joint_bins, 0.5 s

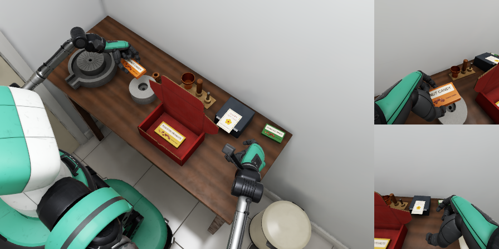R joints 66 100 -63 120 94 -37 46, 470 -331 1044, 15 54 -83, 97 -25 1, 39, tips 15 10 124, 15 84 125, 7 43 74, -10 40 66, -22 39 60. L joints 26 41 -9 108 62 -71 26, 530 202 975, -1 -51 -86, -99 10 -4, 29, tips 15 -16 124, 15 -76 125, 6 -45 63, -10 -42 56, -22 -42 51. Torso joints 275. Base. Camera 121 -411 1882, 34 28 -90, 63 -78 0

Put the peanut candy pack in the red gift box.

128 128 128 128 128 128 128 103 128 128 128 128 128 128 128 128 128 128 128 128 128 128 128 86 136 141 192 145 127 126 36 128 128 128 128 128 128 128 128 128 128 128 128 128 128 128 128 128 128 128
